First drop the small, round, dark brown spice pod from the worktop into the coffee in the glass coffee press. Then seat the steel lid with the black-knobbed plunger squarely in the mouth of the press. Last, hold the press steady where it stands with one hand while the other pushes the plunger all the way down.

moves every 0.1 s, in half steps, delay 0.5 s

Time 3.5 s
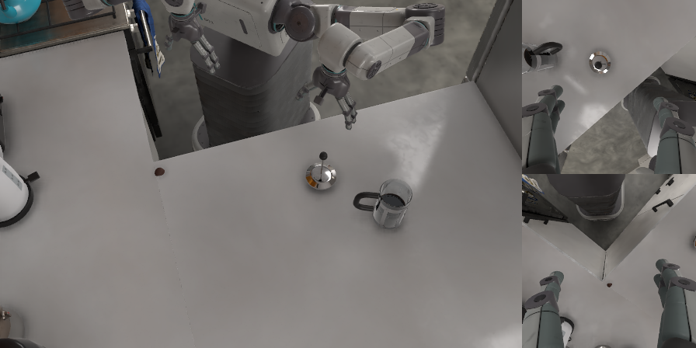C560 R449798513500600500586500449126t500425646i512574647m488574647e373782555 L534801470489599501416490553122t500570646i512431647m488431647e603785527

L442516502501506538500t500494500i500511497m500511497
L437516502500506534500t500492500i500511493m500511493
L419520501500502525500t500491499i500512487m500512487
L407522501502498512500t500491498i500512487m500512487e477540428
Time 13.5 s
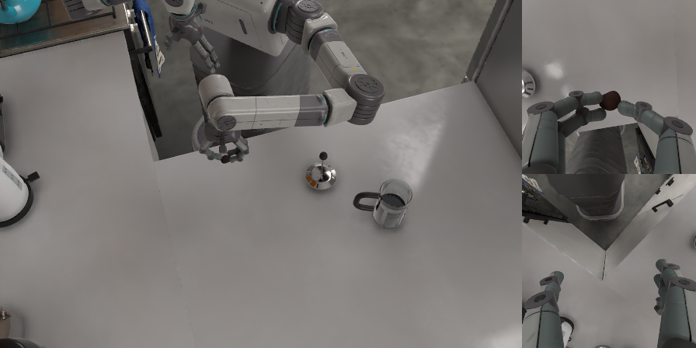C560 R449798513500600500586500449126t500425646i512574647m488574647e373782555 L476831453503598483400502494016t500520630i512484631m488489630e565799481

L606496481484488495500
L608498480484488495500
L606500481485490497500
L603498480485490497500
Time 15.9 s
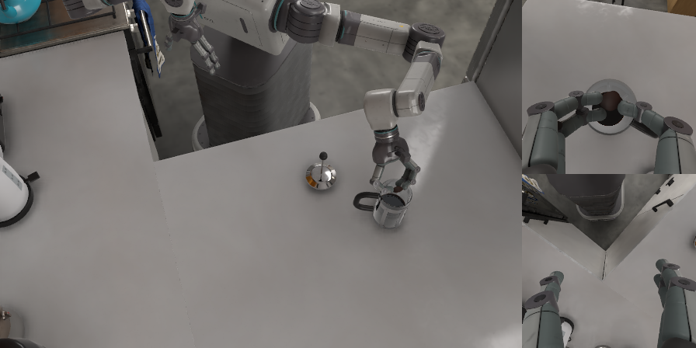C560 R449798513500600500586500449126t500425646i512574647m488574647e373782555 L583834430525579444408500460016t500520630i512484631m488489630e611819541

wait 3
R513506495490492499500t500505500i500495500m500495500e499494503 Lt500499500i500502499
R526518486481482494500t500511500i500489500m500489500e495490507 Lt500501500i500501500
R535524481476478493500t500511500i500489500m500489500e496488509 Li500499500m500499500
R539526479474476494500t500510499i500489499m500489499e493490508 Lt500502500i500498500m500498500
R539526479471474493500t500507500i500489500m500489500e496504502 Lt500502500i500497500m500497500
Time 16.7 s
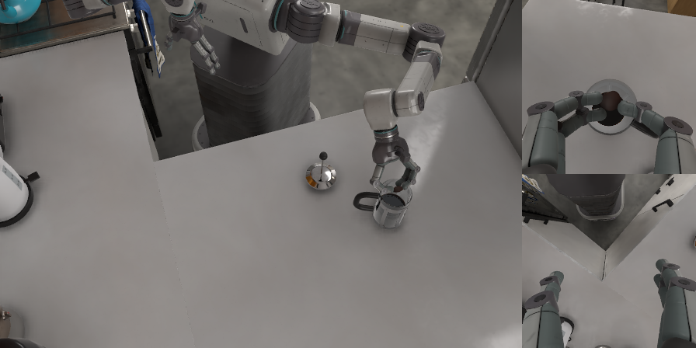C560 R449798513500600500586500449126t500425646i512574647m488574647e373782555 L583834430525579444408500460016t500520630i512484631m488489630e611819541

R539528479471474493500t500506500i500489500m500489500e494522494 Lt500504500i500495500m500493500
R539528476471474493500t500506500i500488500m500488500e494532489 Lt500509501i500491499m500486500
R541528475471474493500t500506500i500489500m500489500e497528490 Lt500507500i500491500m500486501
R539530476473474492500t500507500i500489500m500489500 L499500503t500504500i500494500
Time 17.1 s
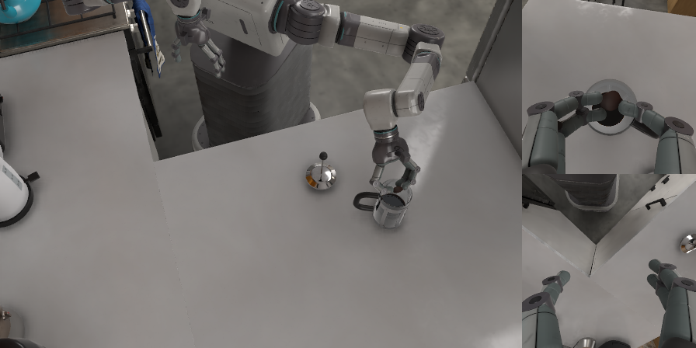C560 R455802509504599488591491460109t500436646i512562647m488562647e372780557 L582834430525579444408500460017t500521630i512483631m488489630e611820540

R539530476473474492500t500508500i500488500m500488500 L497496504i500497500
R539526476471474493500t500509500i500490500m500490500 L488488511m500498500
R539528479471474493500t500509500i500495500m500495500 L477480520500502500500
R538528477473474492500t500509500i500497500m500497500 L463474532500504500500
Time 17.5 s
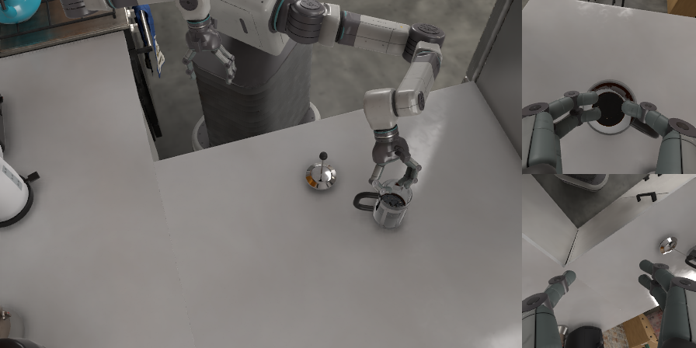C560 R463808503513594470596481480088t500444646i512549647m488549647e371782557 L583834430525579444408500460031t500527630i512477631m488480630e611819541

R538530474473474492500t500509500 L448474542500506500500
R538528474470476491500t500501499i500496499m500496499 L434480554501508502500
R539528476470476491500t500509498i500491498m500491498 L423484563501508502500e499504494
R539528476473474492500t500501500i500499500m500499500 L417492569501510502500e498508492
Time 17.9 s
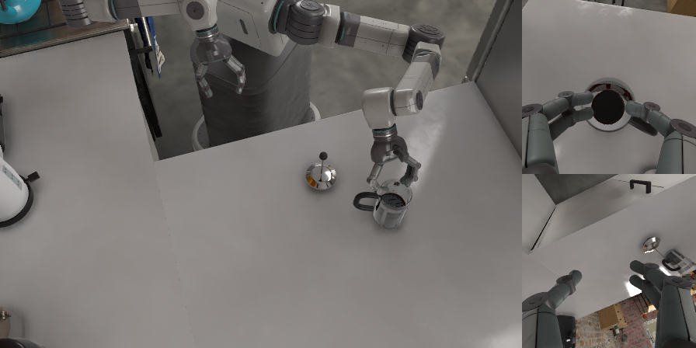C560 R472815497524586456597474503066t500453646i512536647m488536647e370789555 L581833431525579444408501460039t500529630i512473631m488473631e611820540

R539528476473474492500t500509499i500497500m500497500 L413498570500510500500e497500490
R538532474471474493500t500500501i500505501m500505501 L418506568503510501500e498496488
R537532473471474493500 L424506560503508501500e495494478
R537524473471474493500 L432500551501508502500e497494479
